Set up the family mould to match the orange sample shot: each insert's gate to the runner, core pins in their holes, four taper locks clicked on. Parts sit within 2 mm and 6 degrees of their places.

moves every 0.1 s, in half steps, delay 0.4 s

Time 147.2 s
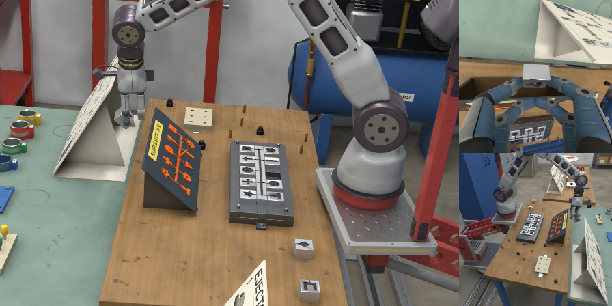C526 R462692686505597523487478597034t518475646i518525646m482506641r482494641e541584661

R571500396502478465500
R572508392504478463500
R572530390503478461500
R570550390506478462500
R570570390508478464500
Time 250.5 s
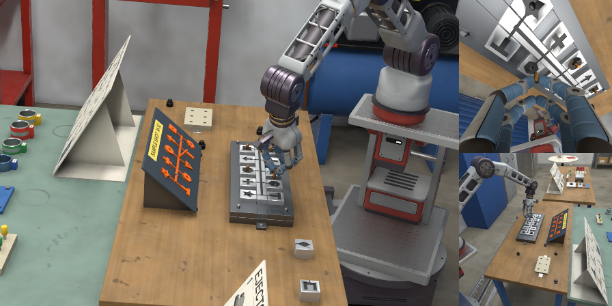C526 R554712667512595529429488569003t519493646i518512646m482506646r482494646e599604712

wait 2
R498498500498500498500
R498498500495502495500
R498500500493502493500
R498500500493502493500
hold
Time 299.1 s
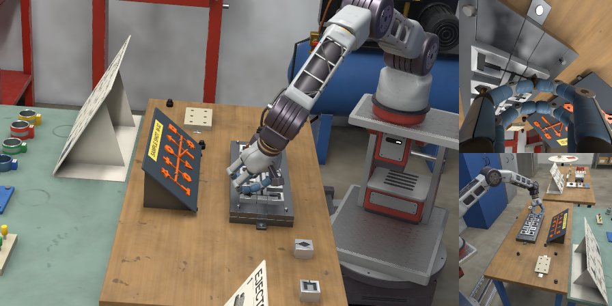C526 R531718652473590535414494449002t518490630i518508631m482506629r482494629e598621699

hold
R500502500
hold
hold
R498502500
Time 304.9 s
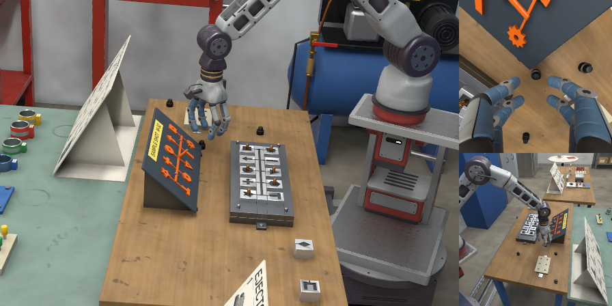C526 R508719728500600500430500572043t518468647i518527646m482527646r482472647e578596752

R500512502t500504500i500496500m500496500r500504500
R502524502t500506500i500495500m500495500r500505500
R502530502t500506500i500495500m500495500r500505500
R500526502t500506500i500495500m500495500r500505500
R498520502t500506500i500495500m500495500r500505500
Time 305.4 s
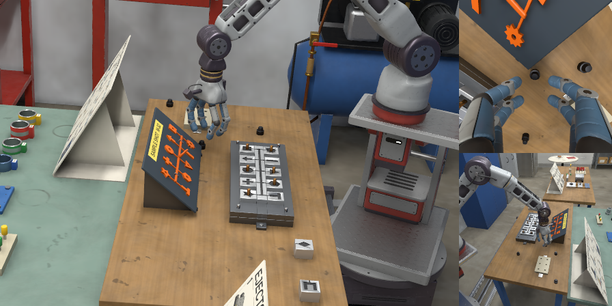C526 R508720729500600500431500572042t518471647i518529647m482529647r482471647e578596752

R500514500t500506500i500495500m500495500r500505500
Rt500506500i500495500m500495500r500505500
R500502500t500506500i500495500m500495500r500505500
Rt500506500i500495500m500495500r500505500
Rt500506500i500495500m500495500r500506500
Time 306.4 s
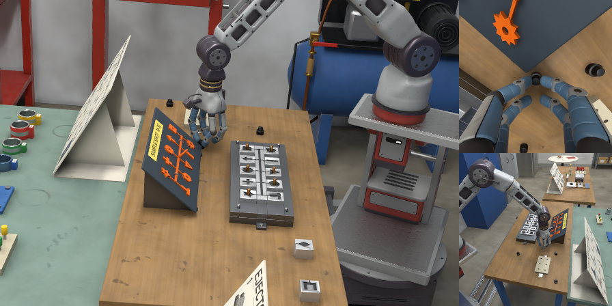C526 R509727729500600500430500572011t518488648i518516647m482514647r482487647e575600751

Ri500498499m500499499r500502499
Rt500510496i500486495m500488494r500513493
Rt500518491i500475488m500477486r500524485
Rt500522487i500469483m500470481r500530480
R500494500t500521488m500471482
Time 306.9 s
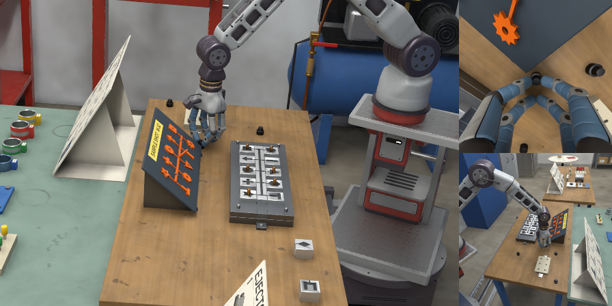C526 R509727729500600500430500572012t518488647i518516647m482508647r482494647e575600751

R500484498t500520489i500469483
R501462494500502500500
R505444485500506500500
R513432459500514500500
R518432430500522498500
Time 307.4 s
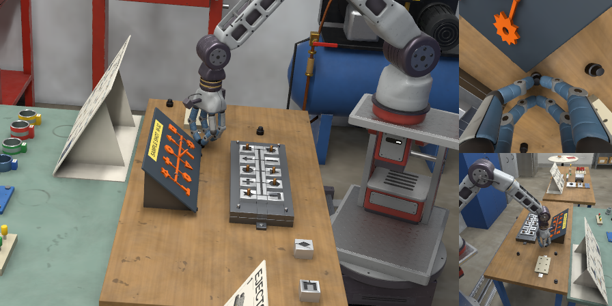C526 R509726729500600500430500572008t518491645i518515646m482506645r482496645e575600751

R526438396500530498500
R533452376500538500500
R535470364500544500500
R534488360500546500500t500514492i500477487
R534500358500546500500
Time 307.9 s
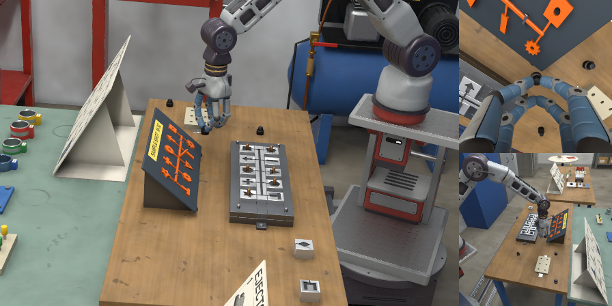C526 R511710718500600500440500580007t518491645i518515646m482506645r482496645e582593749

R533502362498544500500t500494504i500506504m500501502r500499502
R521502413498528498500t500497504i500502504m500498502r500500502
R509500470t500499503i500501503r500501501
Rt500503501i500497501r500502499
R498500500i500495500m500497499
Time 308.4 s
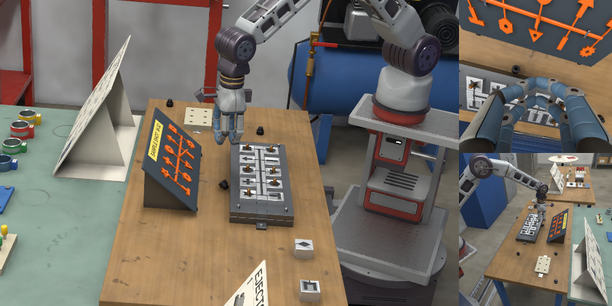C526 R521705681500600501477499597000t518496643i518507643m482506645r482496645e588596732

Rt500508496i500488495m500486493r500514493
Rt500511494i500484492m500482491r500518491
R500500500t500506497i500492496m500490495r500510495
Rt500503499i500496498m500494497r500506497
Rt500502499
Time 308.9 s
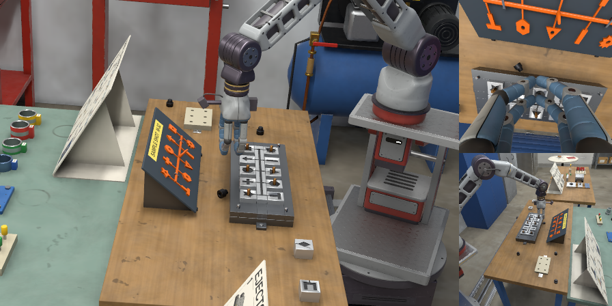C526 R523705674500600500485500599000t518495647i518508647m482506648r482493648e589600726

Rm500494497
Rr500506497
Rt500503498i500496498m500494497
R500502498500498500500
R497506492500492500500
R490518479500478500500
R481538459500458500500m500495498r500505498
R474556444500444500500t500502499
R471566440500440502500
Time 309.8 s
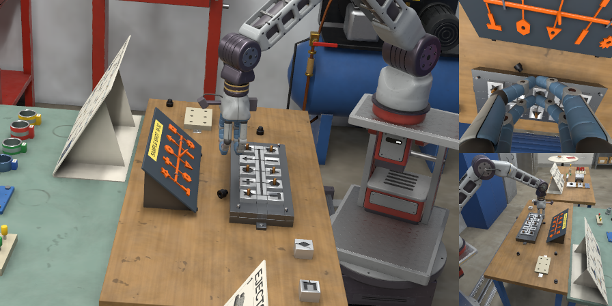C526 R522705674501600500484500599000t518495646i518507647m482506647r482494647e589600726

R475558450498448502500
R482538467498466500500m500495497
R491516483498484500500
R497506494500494500500r500504497
Rm500496498
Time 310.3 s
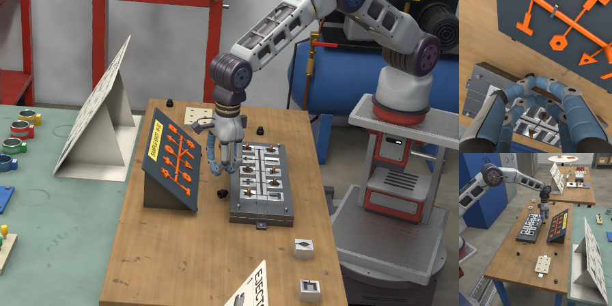C526 R517716663500600501448500585000t518495646i518507646m482506647r482494647e583614718

Rr500504498
hold
hold
R500502500
R500506498
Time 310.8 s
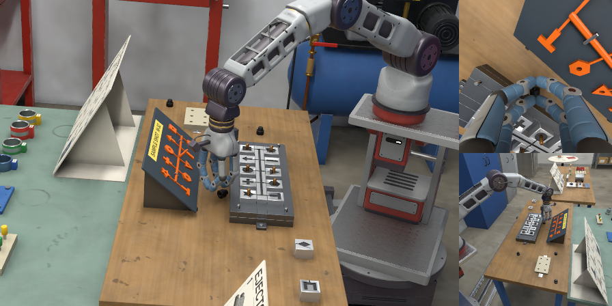C526 R515722658500600500434500575000t518494646i518507646m482506646r482494646e580621715

R500510498
R500508500
R500506500498500502500r500504498
R500504500
R500502500500500500500
R500502500i500497498
R500502500
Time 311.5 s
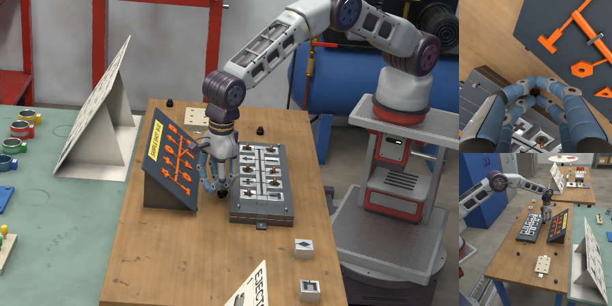C526 R515723658500600500434500576000t518494646i518507646m482506646r482493646e580622714

R500502500
R500504500
hold
R500502500
R500502500m500497498
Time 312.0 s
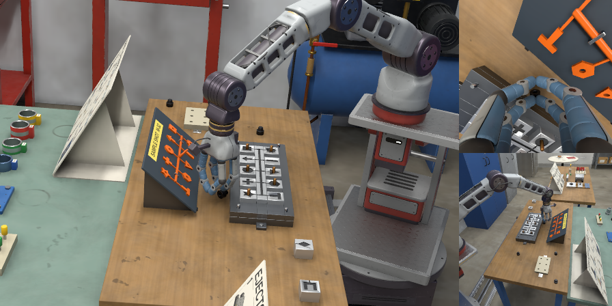C526 R515724658500600500434500576000t518495646i518508646m482506646r482493646e580622714

hold
R500502500m500495498r500506498
hold
R500500500i500496499
hold
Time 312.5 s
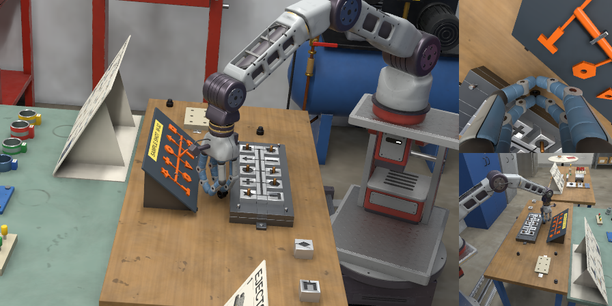C526 R515724658500600500434500576000t518495646i518508646m482506646r482494646e580622714

Rr500505498
hold
Rm500495498
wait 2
R498500498r500504498
R495500497
R493500495m500497498r500502498
R491500493
R491502493
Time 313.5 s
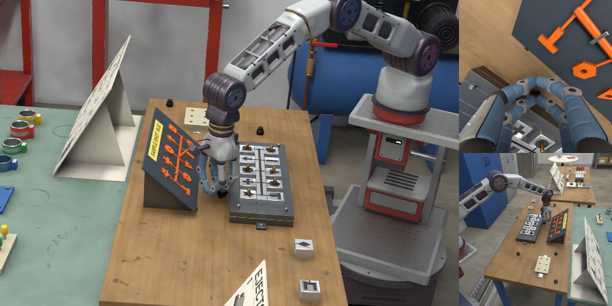C526 R515724658500600500435500576000t518495646i518508646m482507646r482494646e580622714

R493502493m500498499
R493502493
R493502493
R493502493
R493502493m500497499
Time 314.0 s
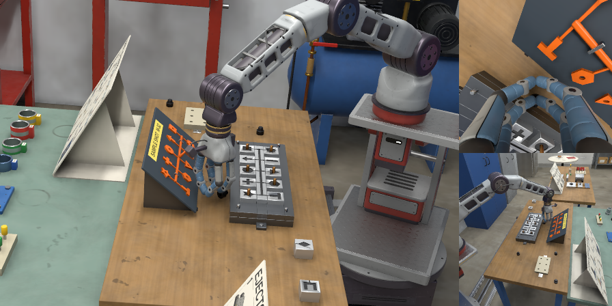C526 R513725656500600500435500576000t518495646i518508646m482506645r482493645e579625714

R493500493r500503499
R493500493
R493496493
R493496493
R491488493
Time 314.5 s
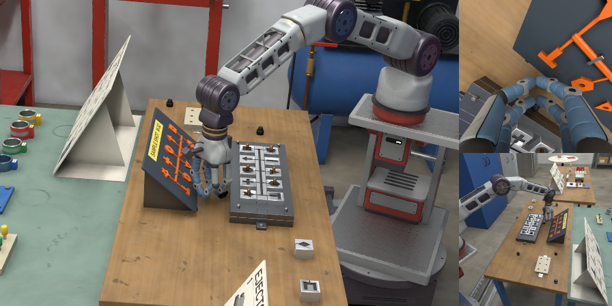C526 R511725655500600500435500576000t518495646i518508646m482507645r482493645e578628713

R493482493
R495482497
R498492498
hold
hold
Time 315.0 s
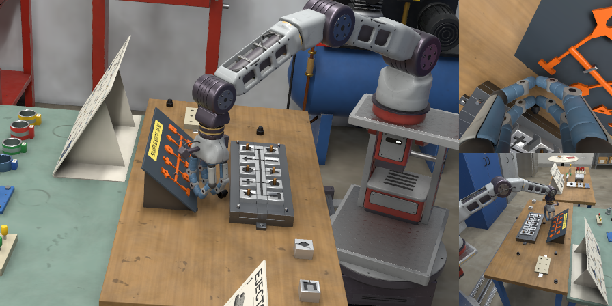C526 R509723653500600500435500576000t518495646i518508646m482507645r482493645e577631712

R502500502
R514504510
R524508520
R531508527
R529508525r500504499
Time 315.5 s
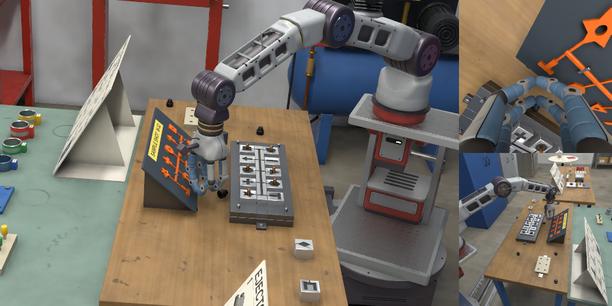C526 R508722652500600500435500576000t518495646i518508646m482507645r482493645e577632712

R517508515m500496499
R505510505
R500508500
R500506500
R500506500
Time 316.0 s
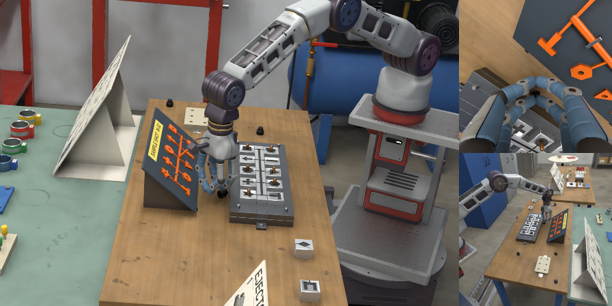C526 R515723658500600500434500576000t518495646i518508646m482507646r482494645e580622714

Rr500503499
hold
hold
Rm500497498
hold
hold
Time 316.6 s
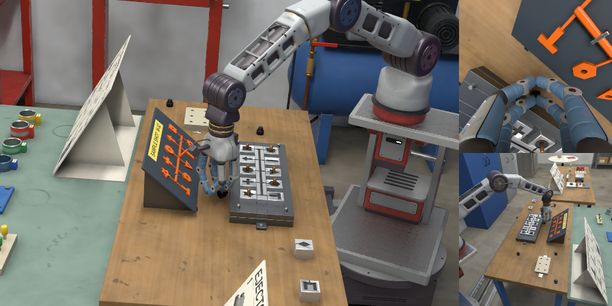C526 R515725658500600500435500576000t518495646i518508646m482507646r482494645e580622714

R502504500
R502504498
R497504496
R495504495
R493502493
R491502493
R491502493
R491504493r500502499
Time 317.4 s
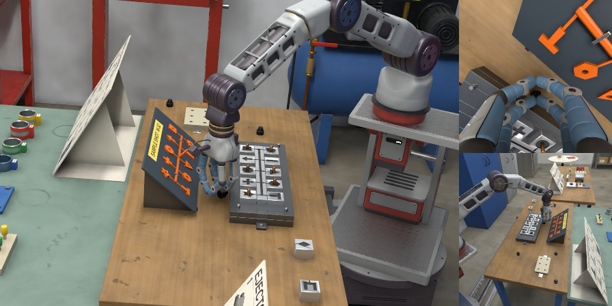C526 R515725657500600500435500576000t518495646i518508646m482507645r482494645e580623714

R493506493
R491506493
R493504493m500497499
R493502493
R493500493
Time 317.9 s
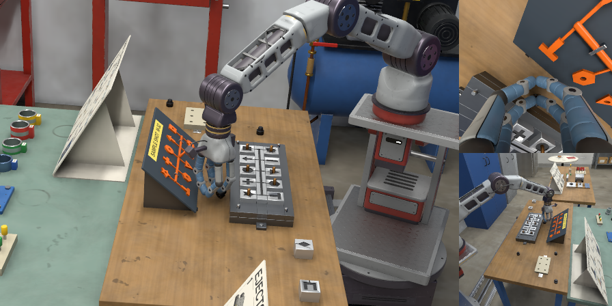C526 R513725656500600500435500576000t518495646i518508646m482507645r482494645e579626713

R493498493
R493494493
R493492493
R491484493
R493478495
